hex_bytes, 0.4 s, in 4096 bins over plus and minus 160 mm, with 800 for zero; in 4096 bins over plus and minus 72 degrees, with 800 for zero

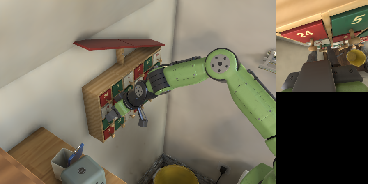R -95 766 778, -56 78 27, 59 14 80, 35. Camera 1846, 0 64 77, 100 0 0

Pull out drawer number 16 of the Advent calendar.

800800800800800800FFF
